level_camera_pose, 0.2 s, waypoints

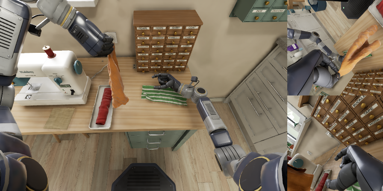R 64 531 461, -99 9 -9, -9 1 100, 39, tips 15 9 124, 15 84 126, 6 44 75, -10 40 66, -21 39 60. L -119 270 399, 47 58 67, -44 -50 74, 0, tips 15 -40 123, 17 -54 124, 6 -45 63, -10 -43 56, -22 -42 51. Base. Head 0 55. Camera 903, 0 82 57, 100 0 0
R516633365401509491491501600039t500500500i500500500m500500500r500500500l500500500 L470568350547558567456450574000t500500500i500500500m500500500r500500500l500500500 B500500500 E500500

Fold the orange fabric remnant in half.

Lt501488495i502512495
